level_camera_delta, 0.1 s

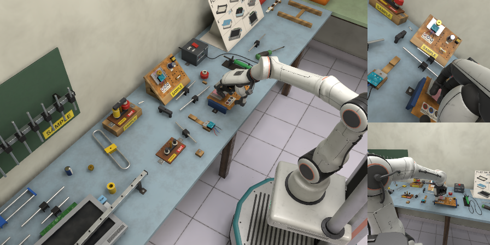R 218 1184 1087, 0 100 0, -80 0 59, 30, tips 23 31 157, 23 102 159, 9 62 105, -14 57 94, -30 56 85. Base. Camera 1257, 0 78 63, 100 -1 0

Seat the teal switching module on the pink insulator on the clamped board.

R500507500500500500500t500500500i500500500m500500500r500500500l500500500 B500500500
